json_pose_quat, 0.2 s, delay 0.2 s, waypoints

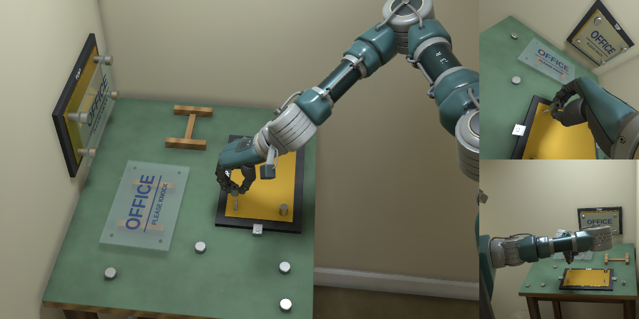R 421 -413 940, 0 0 -100, 87 -49 0, 10, tips 16 34 125, 23 61 126, 7 58 125, -11 43 56, -22 41 51. Base. Camera 597 399 1919, -15 -67 -73, -98 21 1
{"arm": {"position": [0.421, -0.413, 0.940], "rotation": [0.001, 0.863, 0.505, 0.002], "gripper": 0.010, "thumb": [0.016, 0.034, 0.125], "index": [0.023, 0.061, 0.126], "middle": [0.007, 0.058, 0.125], "ring": [-0.011, 0.043, 0.056], "little": [-0.022, 0.041, 0.051]}, "base": [0.000, 0.000, 0.000]}

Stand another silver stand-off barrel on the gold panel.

{"arm": {"position": [0.419, -0.413, 0.916], "gripper": 0.000, "thumb": [0.016, 0.043, 0.122], "index": [0.022, 0.053, 0.123], "middle": [0.007, 0.056, 0.124], "ring": [-0.010, 0.042, 0.056], "little": [-0.021, 0.041, 0.051]}, "base": [0.001, -0.001, 0.000]}
